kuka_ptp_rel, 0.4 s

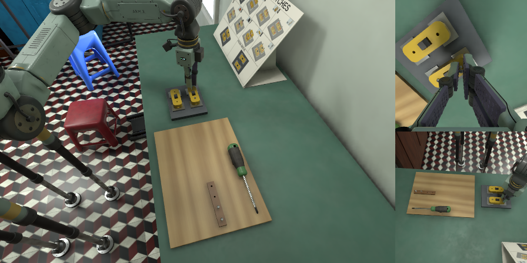R joints -77 102 82 100 -104 -96 2, 677 215 70, -1 -1 -100, 45 89 -2, 6. Torso joints 546. Camera 650 -358 552, 5 58 -81, 99 -11 -2

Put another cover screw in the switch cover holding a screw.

PTP_REL {A1 0.01, A2 -0.27, A3 0.21, A4 0.17, A5 0.28, A6 0.18, A7 -0.10}
GRIP(0.0)
